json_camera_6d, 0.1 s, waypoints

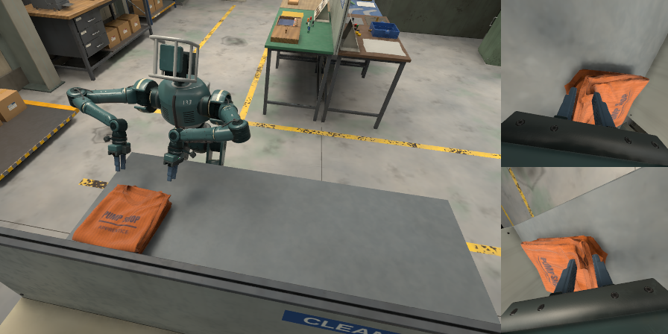R -640 4 1344, -8 96 25, 19 -23 96, 31. L -378 51 1308, -20 94 27, -21 23 -95, 30. Base. Camera 1906, 3 -72 -70
{"right": {"position": [-0.640, 0.004, 1.344], "rotation": [-0.979, -0.123, 0.160, 0.185, -0.231, 0.955], "gripper": 0.031}, "left": {"position": [-0.378, 0.051, 1.308], "rotation": [0.956, 0.251, -0.150, -0.209, 0.227, -0.951], "gripper": 0.030}, "base": [0.000, 0.000, 0.000]}

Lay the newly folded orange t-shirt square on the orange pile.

{"right": {"position": [-0.613, 0.043, 1.328], "rotation": [-0.986, -0.046, 0.163, 0.166, -0.070, 0.984], "gripper": 0.031}, "left": {"position": [-0.410, 0.073, 1.304], "rotation": [0.935, 0.323, -0.143, -0.173, 0.067, -0.983], "gripper": 0.030}, "base": [0.000, 0.000, 0.000]}
